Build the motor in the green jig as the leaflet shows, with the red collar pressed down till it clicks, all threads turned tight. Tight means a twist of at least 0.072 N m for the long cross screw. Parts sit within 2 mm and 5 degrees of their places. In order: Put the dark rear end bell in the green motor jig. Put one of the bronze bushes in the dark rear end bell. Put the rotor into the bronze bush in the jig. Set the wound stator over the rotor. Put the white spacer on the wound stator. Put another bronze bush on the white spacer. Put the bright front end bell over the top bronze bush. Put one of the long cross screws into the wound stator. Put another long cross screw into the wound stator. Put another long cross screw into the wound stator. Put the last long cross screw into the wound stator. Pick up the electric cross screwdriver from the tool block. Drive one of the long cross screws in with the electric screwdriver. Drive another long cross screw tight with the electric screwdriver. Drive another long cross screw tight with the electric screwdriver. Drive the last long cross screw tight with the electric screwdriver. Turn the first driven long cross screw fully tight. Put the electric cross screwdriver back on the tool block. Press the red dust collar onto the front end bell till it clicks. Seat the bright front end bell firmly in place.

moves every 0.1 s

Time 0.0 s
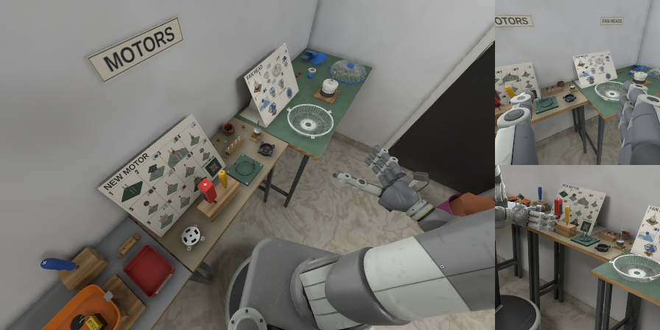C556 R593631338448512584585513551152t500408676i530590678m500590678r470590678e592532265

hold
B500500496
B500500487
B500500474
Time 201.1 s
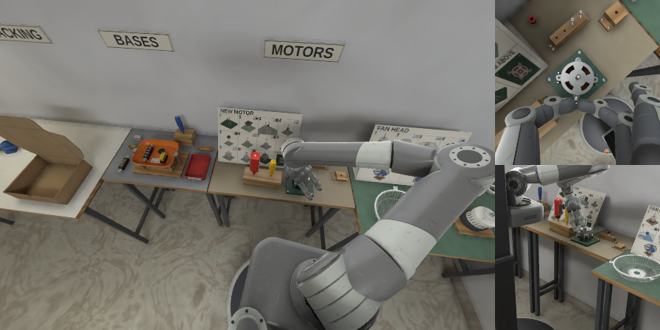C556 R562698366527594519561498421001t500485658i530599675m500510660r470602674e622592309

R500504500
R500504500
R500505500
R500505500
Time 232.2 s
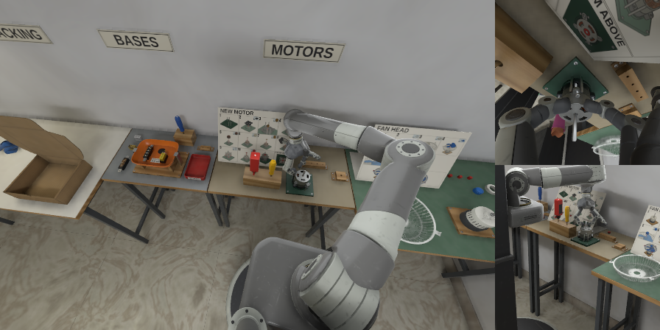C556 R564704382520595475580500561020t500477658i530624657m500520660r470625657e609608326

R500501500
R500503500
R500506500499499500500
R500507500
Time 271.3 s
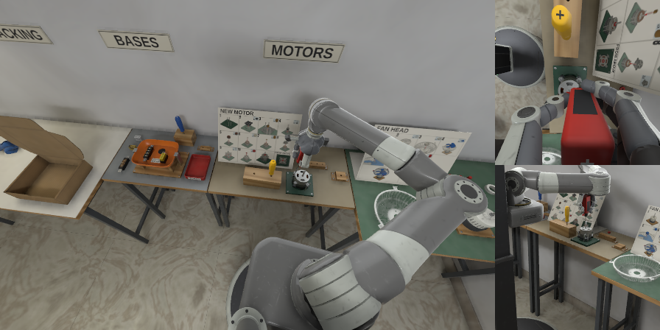C556 R563677379498600505514495599035t500477675i530515676m500535678r470516677e631614302

hold
hold
hold
hold
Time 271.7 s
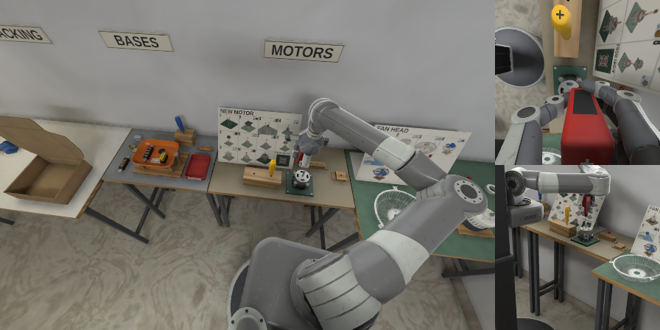C556 R563677379498600505514495599035t500477675i530515676m500535678r470516677e631614302

R500506501
hold
hold
R500505500t500525488i500494497m500473494r500493496
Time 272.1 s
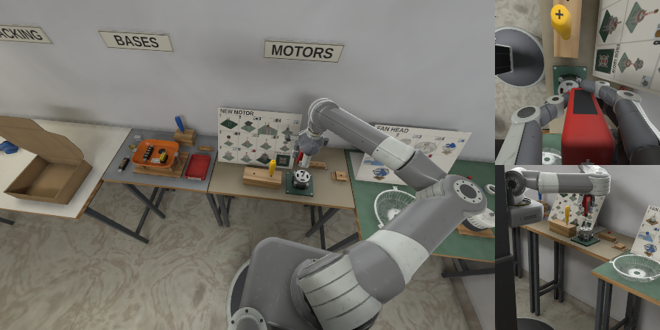C556 R563677379498600505514495599035t500477675i530514676m500535678r470516677e630615302

hold
R500505500
Rt500523490i500498500m500470493r500495498
hold
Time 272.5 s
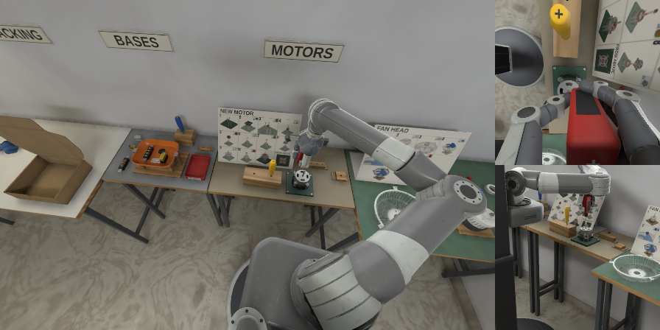C556 R563677379498600505514495599035t500479674i530511674m500537679r470514675e631615302

hold
R500505500
hold
R500505499
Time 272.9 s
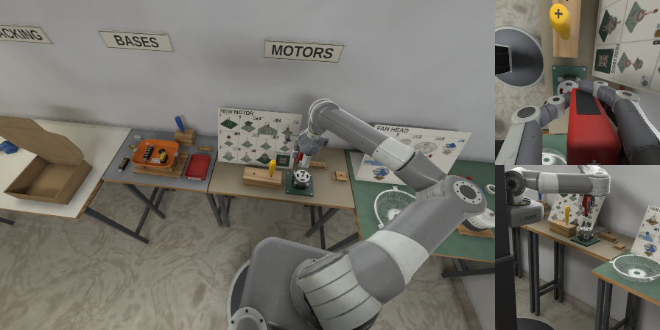C556 R563678379498600506514495599035t500479674i530511675m500537679r470514675e631615302

hold
Ri500499499m500468492r500496499
hold
hold
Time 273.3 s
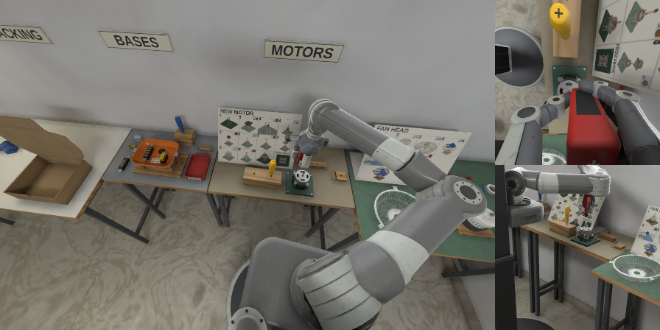C556 R563678379498600506514495599035t500479674i530511674m500537679r470515675e631615302

hold
hold
hold
hold
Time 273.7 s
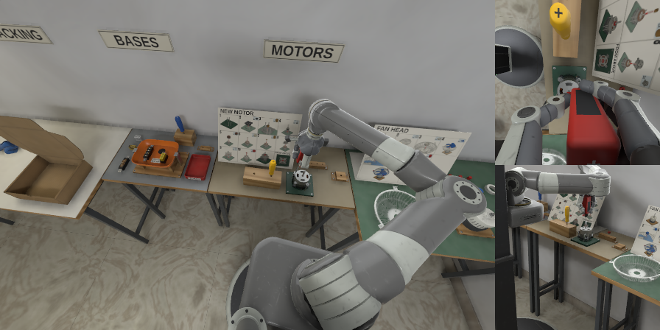C556 R563678379498600506514495599035t500479674i530511674m500537679r470515675e631615302

Ri500500501
hold
hold
hold
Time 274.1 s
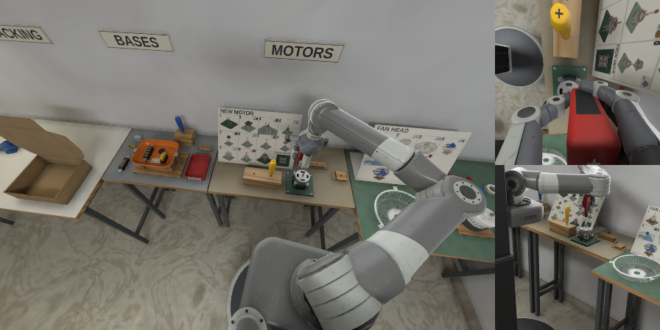C556 R563678379498600506513495599035t500479674i530511675m500537679r470515675e631615302

R500505499
hold
hold
hold
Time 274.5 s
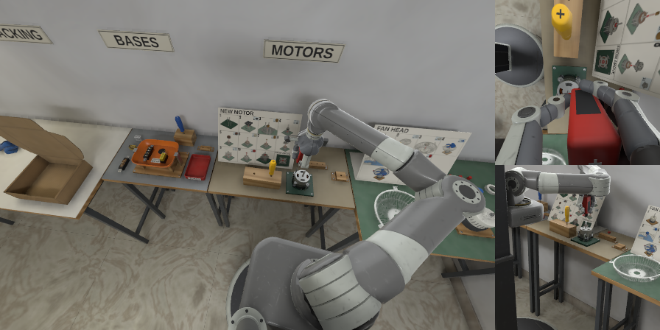C556 R563678379499600506511495599035t500479674i530511675m500537679r470514675e631615302

R501505499
hold
Rt500521491m500467491
hold
hold
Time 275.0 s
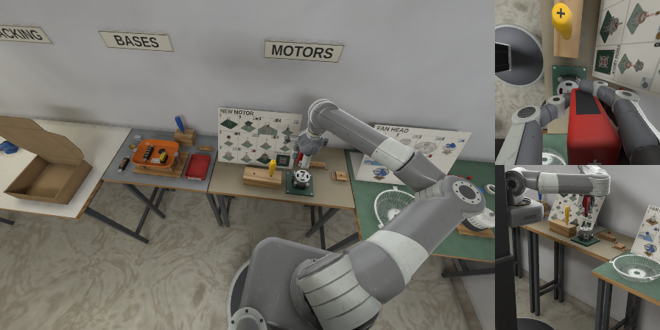C556 R563678379499600506511495599035t500479674i530511675m500537679r470514675e631616302

R501504501498497500500
R502503502498491500500r500498500e498510503
R502502502499490500500
R501501500499492500500
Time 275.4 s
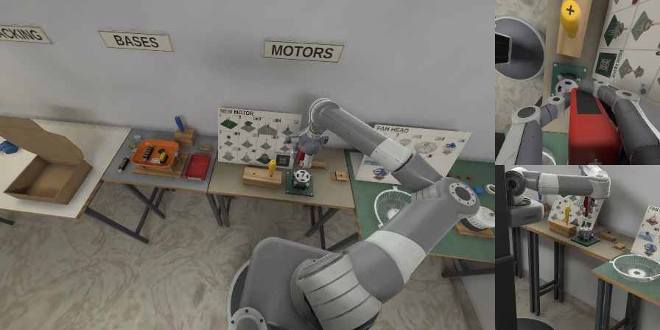C556 R564678379498600505500495600035t500479674i530512675m500537679r470513676e630618302

R500499500499495500500
R500496500
R500493500
R499492499
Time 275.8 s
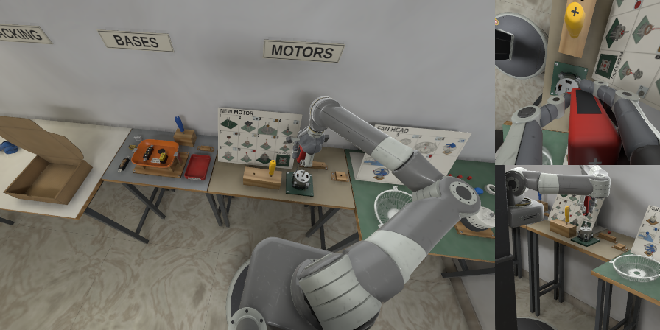C556 R564676379498600504496496600035t500479674i530512675m500537680r470513676e630617303

R494495498500501499500
R488497496500502499500
R480498492500504500500
R476498487501506501500e496493505
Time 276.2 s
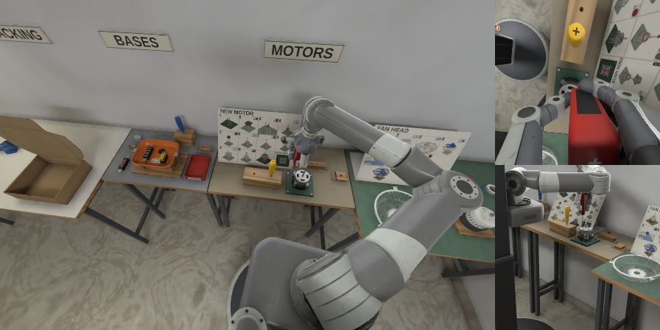C556 R557675376498600504501496600035t500479674i530512675m500537680r470513676e629614305

R483498481501507500500e501494498
R495497477500507500500
R510498477500506501500
R518500479500505501500i500499499m500466490r500500499
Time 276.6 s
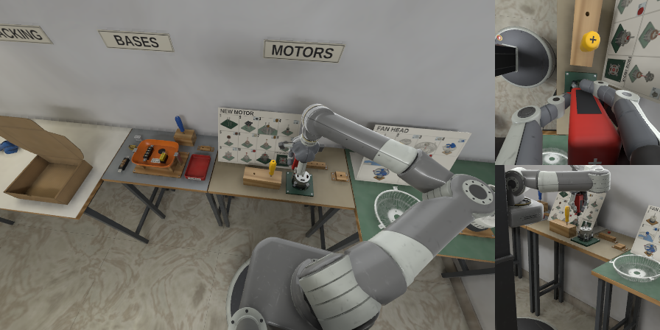C556 R557675367498600505511495599035t500479674i530512675m500537680r470513676e631611300

R517500485500504500500e511501479
R511501491499502500500
R504501496499501500500
hold
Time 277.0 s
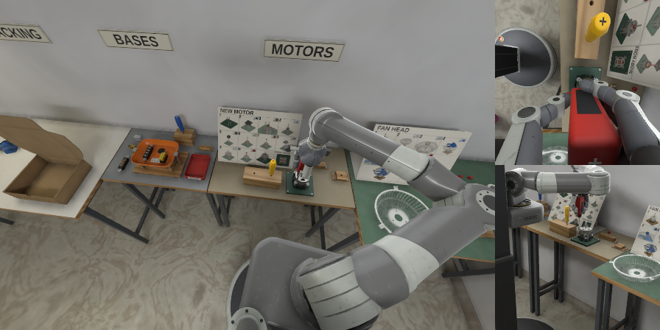C556 R561675363498600505514496599035t500479674i530512675m500537680r470513675e635611294

hold
hold
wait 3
R500499501
R500500502
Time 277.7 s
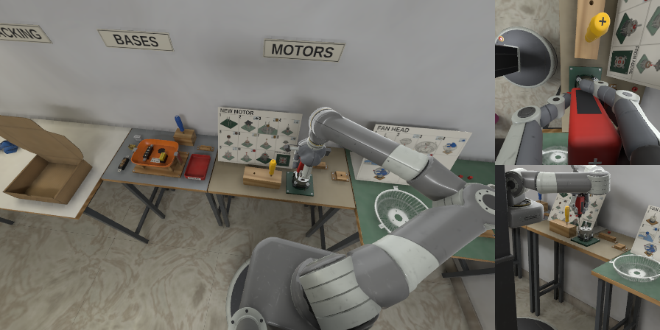C556 R561675364499600504514496599035t500479674i530512675m500537680r470513675e634610294

R500502501
R500503500
R500502499m500466489r500500501
R500502500
